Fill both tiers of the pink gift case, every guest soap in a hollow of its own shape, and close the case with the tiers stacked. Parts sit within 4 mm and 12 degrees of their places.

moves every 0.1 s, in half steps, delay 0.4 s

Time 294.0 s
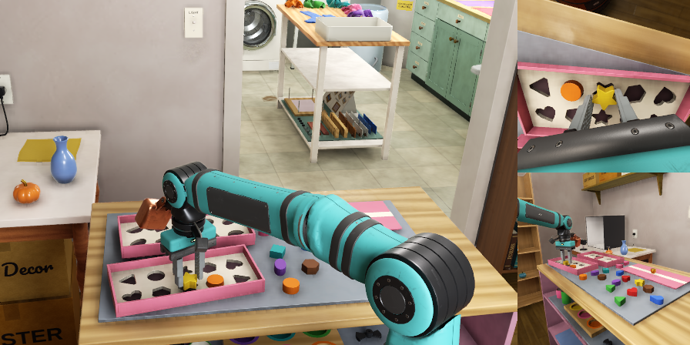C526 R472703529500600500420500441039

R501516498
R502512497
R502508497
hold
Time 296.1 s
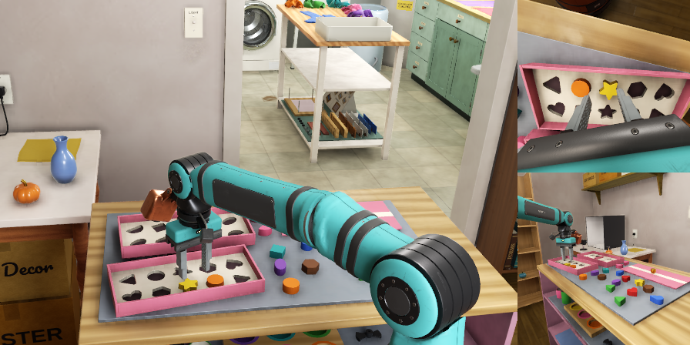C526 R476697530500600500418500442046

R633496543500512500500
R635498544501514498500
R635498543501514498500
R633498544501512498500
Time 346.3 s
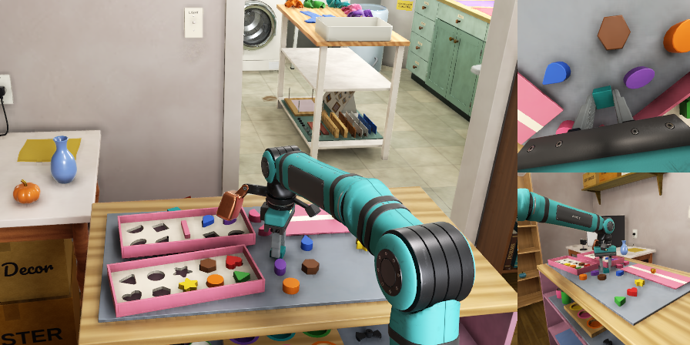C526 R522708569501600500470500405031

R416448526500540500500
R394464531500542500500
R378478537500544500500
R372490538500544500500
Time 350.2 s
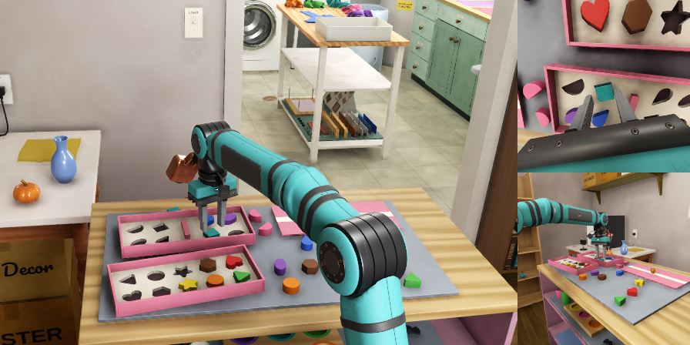C526 R482699581500600500417500444038

R630494490500510500500
R632496492500510500500
R634496492500510500500
R631498490500510500500
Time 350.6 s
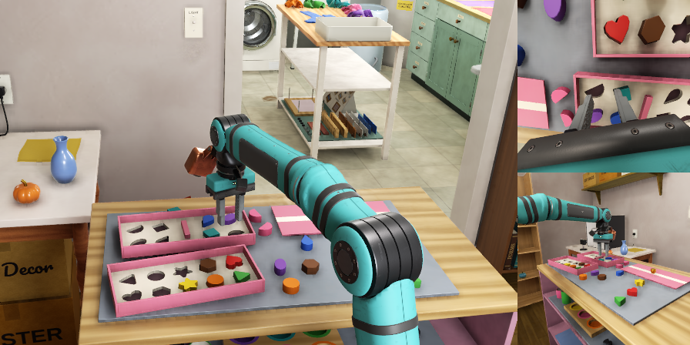C526 R495695580500600500415500448038

R626502490500510500500
R615506492500510500500
R600512492501510498500
R579522494501510498500
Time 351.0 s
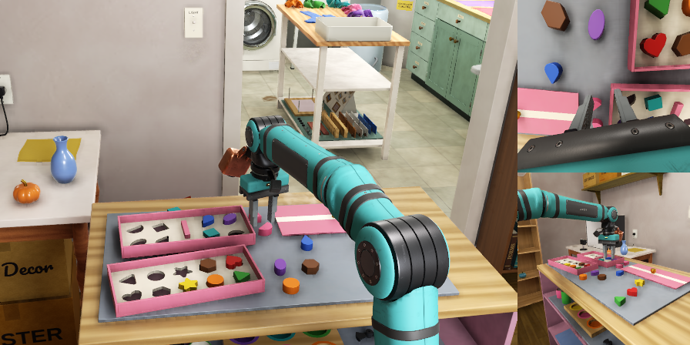C526 R515694579500600500412500453038

R556532493501508498500
R535532496500506500500
R519524497500504500500
hold
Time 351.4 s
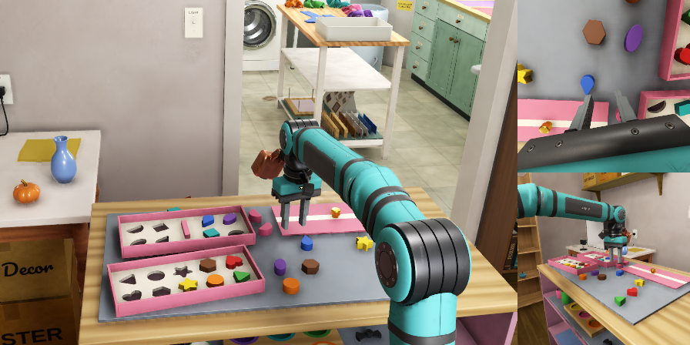C526 R533695578499600500409499458038

hold
hold
hold
hold
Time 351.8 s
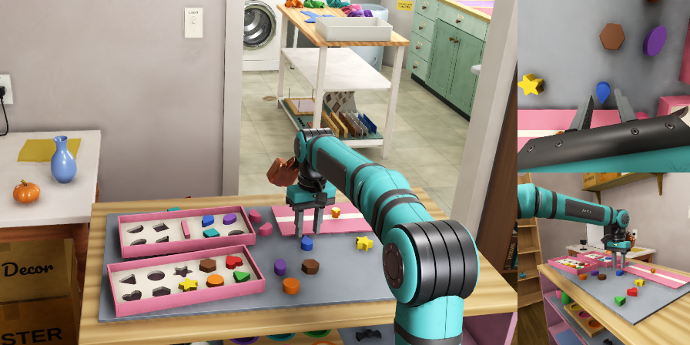C526 R541700578500600500408500461038

R501512498
R501528498
R501538498
R501536498
R501524498
hold
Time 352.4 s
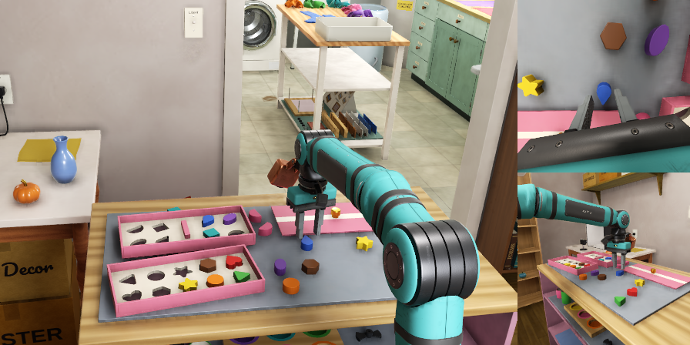C526 R541701578500600500408500462038

hold
R501498498500500500485
hold
hold
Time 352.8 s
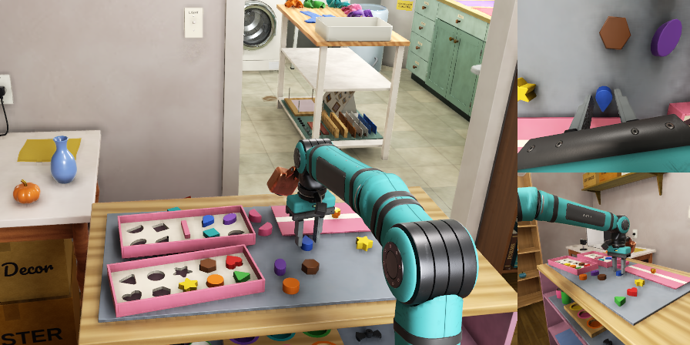C526 R541707578500600500408500462038

hold
R501492498500500500492
R501472498
R499448497
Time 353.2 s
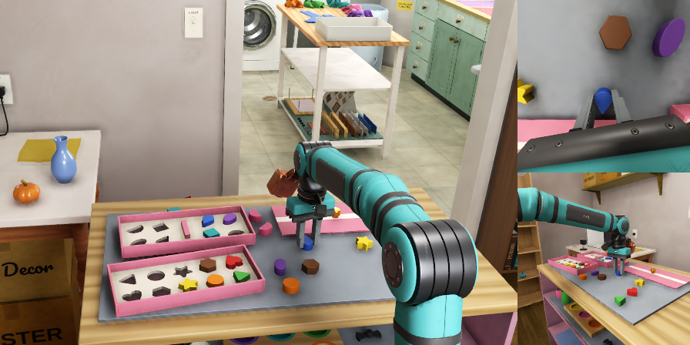C526 R541708578500600500408500462029

R486428496502504501500
R467422495502508501500
R438432494500512500500
R412448493500514500500
R386466491500516500500
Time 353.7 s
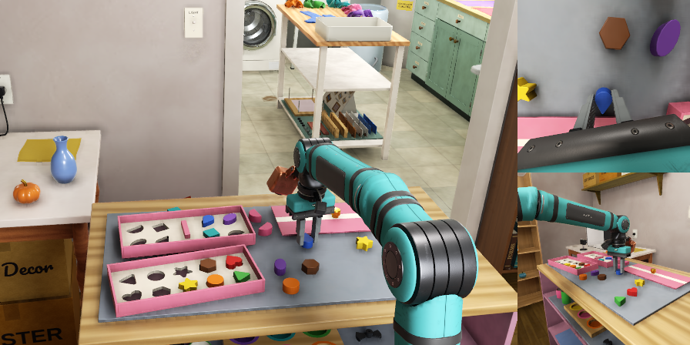C526 R541705578500600500408500462029

R370478490500518500500
R358488489500518500500
R355492489499518502500
R356498489499518502500
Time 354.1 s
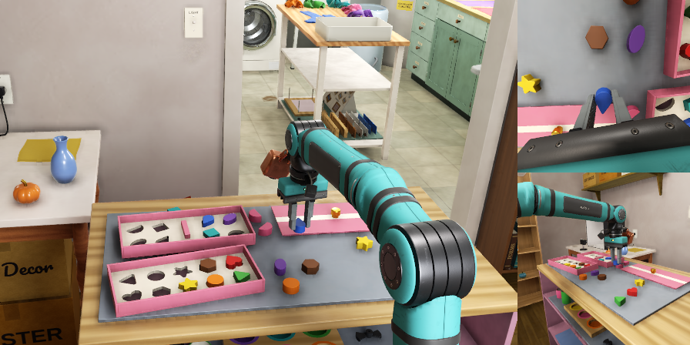C526 R533694577500600500406500466029

R356498489500518502500
R357496488500518502500
R356498488500516500500
R356496487500516500500
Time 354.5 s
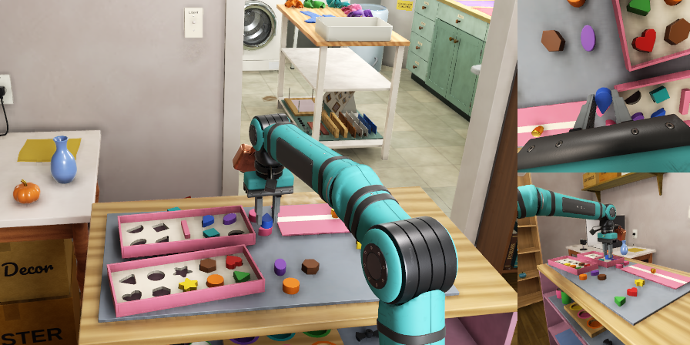C526 R515692576501600500403501475029

R356498489500516500500
R360500488500518502500
R368504490500518502500
R384510491500518502500
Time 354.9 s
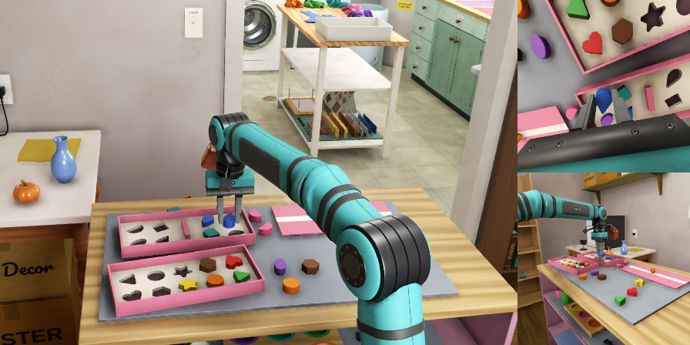C526 R489692575500600500401500485029

R404516491500516502500
R430528494500516502500
R452536494500512502500
R474540496
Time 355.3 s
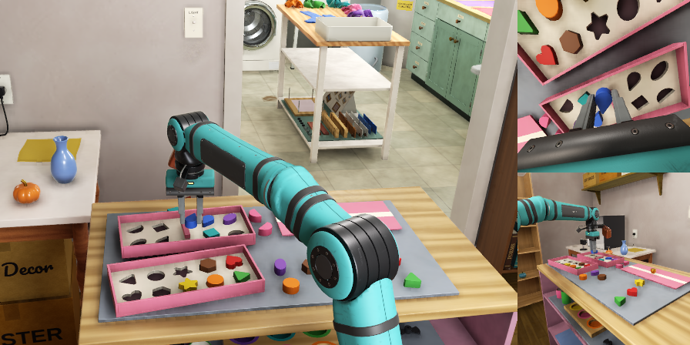C526 R466692573501600500400501495029

R488538496502504500500
R498526496
hold
hold
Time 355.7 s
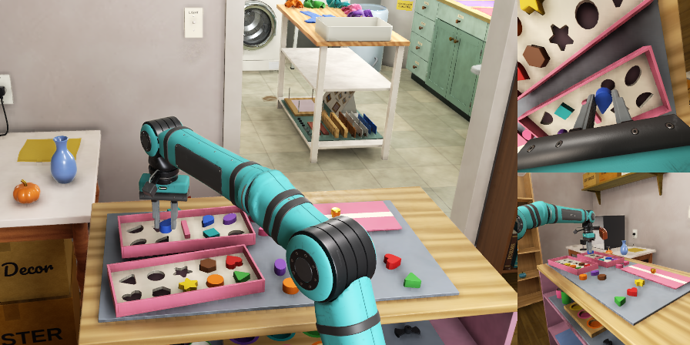C526 R454695572500600500400500502029

hold
hold
R502502500500502500500
R502508500
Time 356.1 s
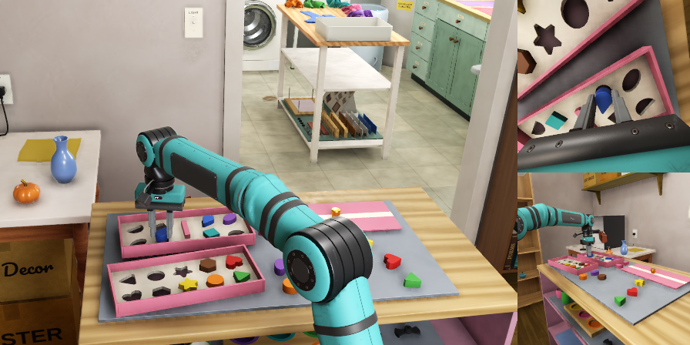C526 R451702572500600500400500505029

R502512500
R502514498
R502512498
R502508498
hold
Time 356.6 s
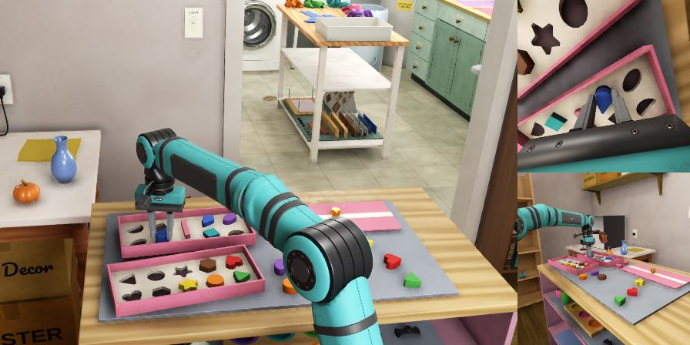C526 R451703572500600500400500506029

hold
hold
R502498498500500500510
R502498498500500500507
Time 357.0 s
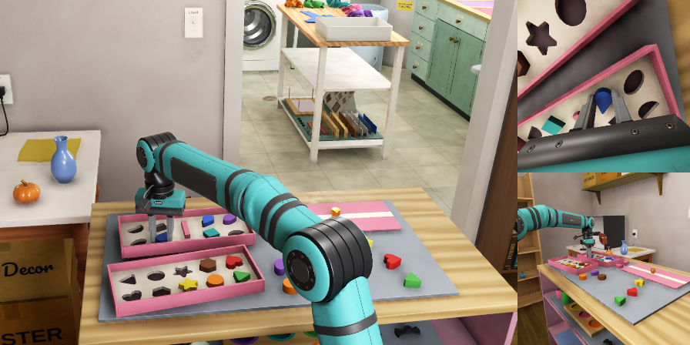C526 R451705572500600500400500506029

hold
R502496498
R502492498
R502470498
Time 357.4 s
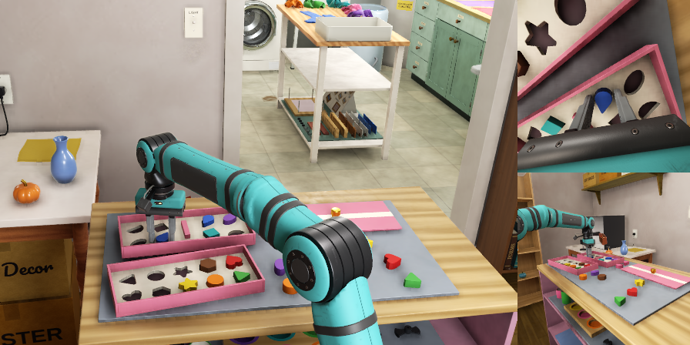C526 R451705572500600500400500506038

R502448500
R503440512500490502500
R506446528500480500500
R507462554500468500500
R509474578500462500507
